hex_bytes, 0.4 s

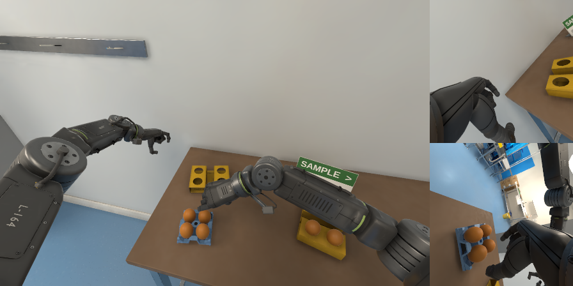R -11 455 325, -29 89 36, -91 -14 -39, 36, tips 13 6 105, 13 73 106, 5 36 63, -8 34 56, -18 33 50. L -216 458 609, 28 96 9, -56 24 -79, 38, tips 12 -5 96, 13 -74 97, 5 -37 63, -8 -34 56, -18 -33 50. Base. Camera 569, 0 58 81, 100 0 0

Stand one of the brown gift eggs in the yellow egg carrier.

95992886E79D6BD4D38C8800800800800800800800800800800800800800800800800800800800800800874800800800800800800800800800800800800800800800800800800
